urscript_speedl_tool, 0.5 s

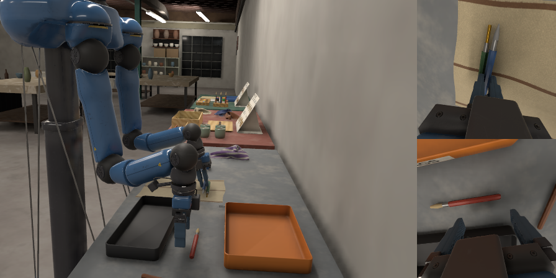R -56 485 925, 0 100 0, -5 0 -100, 94. L 1 515 1426, 26 97 -1, -96 26 6, 12. Base. Camera 1342, 1 22 98, 100 -4 0

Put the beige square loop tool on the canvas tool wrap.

speedl(in_tool([0.000, 0.000, 0.000, 0.00, 0.00, 0.00]), a=5) # right
rq_move(0) # right
speedl(in_tool([0.000, -0.002, -0.009, 0.00, 0.00, 0.00]), a=5) # left
rq_move(195) # left
set_base([0.000, 0.000, 0.000])
